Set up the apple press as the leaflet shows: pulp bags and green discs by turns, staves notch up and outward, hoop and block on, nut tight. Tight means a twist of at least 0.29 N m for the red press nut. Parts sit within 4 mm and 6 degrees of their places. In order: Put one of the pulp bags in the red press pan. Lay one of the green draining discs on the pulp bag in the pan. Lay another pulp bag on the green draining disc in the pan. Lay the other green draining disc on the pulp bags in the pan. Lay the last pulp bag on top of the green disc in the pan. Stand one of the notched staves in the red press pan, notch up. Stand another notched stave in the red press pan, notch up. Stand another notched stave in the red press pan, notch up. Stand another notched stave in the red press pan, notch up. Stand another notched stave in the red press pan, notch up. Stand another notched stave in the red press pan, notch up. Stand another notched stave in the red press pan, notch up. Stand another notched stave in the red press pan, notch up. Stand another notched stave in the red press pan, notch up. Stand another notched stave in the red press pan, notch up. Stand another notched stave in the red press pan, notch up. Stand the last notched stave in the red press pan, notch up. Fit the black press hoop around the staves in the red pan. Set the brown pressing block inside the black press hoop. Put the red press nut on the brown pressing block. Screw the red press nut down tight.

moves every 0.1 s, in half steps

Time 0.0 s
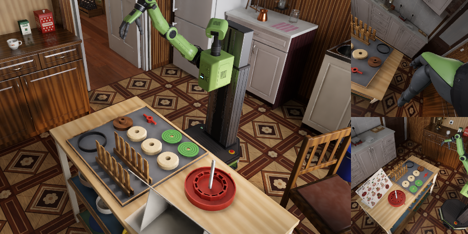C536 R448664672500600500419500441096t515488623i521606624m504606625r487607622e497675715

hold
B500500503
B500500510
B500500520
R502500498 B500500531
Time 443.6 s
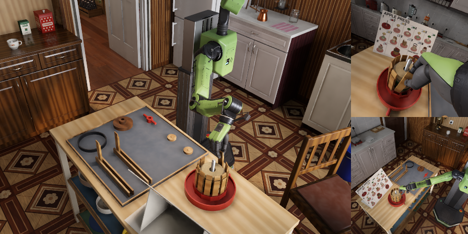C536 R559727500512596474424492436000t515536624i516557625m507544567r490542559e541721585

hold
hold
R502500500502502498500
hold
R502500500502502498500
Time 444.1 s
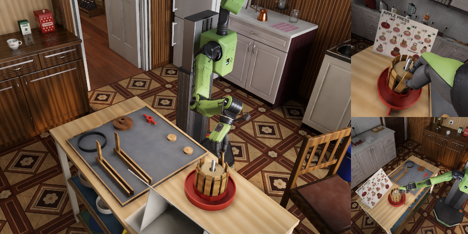C536 R559728499513596474423494436000t515536624i516557625m507544567r490542559e542720585

R500502502504502497500
R500506502
R500510502
R498508502500502500500
R497502505500502502500
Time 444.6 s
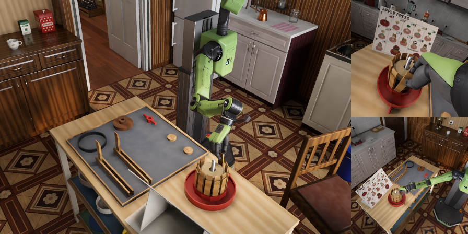C536 R559729500514596476422495438000t515536624i516557625m507544567r490542559e542721585

R497498507500500502500
R501500506
R503504504
R504508499
R507508492498500498500
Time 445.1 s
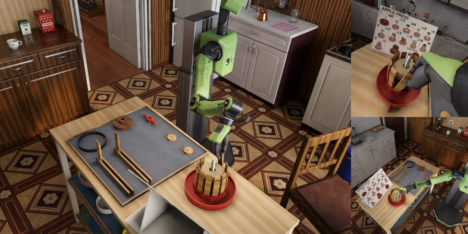C536 R559730501513596476422495438000t515536624i516557625m507544567r490542559e542721586

R511508485495500495500
R511508485495500495500
R510508490495498497500
R507506494
R504502497498500498500
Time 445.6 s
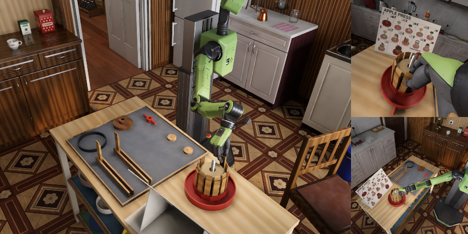C536 R562732498516595473422495437000t515536624i516557625m507544567r490542559e543722586

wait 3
Rt500503499i500498499
Rt500501500i500499500
Rt500498500i500501500
Rt500497500i500503500
Rt500496500i499504500
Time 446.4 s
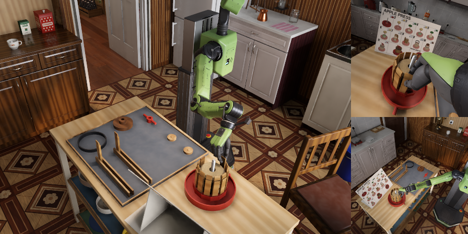C536 R562732498516595472422495437003t515534624i516559625m507544567r490542559e543722586

Rt500495500i499505500m500500502r500499502
Rr500499504
Rm499501503r500499505
Rm499501503r500499504
Ri500501500m500500502r500500503
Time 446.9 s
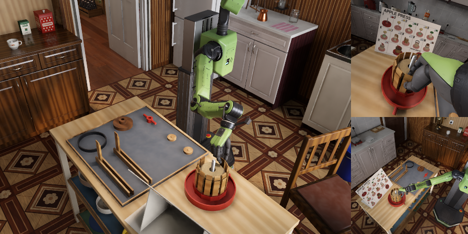C536 R562732498516595472422495437010t515529624i515564625m506545571r490540564e543722586

R500490502m500500502
R500474502500498500500m500500502
R500462500
R500462500500498500500m500500502
R500472500500498500500
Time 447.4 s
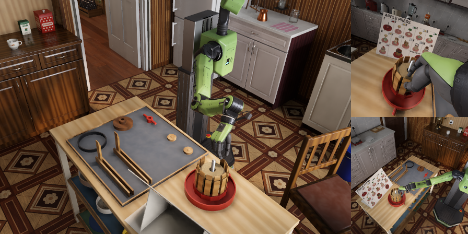C536 R562726498517595472423495436010t515529624i515564625m506544573r490541566e544719585

R500486500m500499501
hold
hold
R513480503502492502500t500497500i500503500
R528462508505482505500
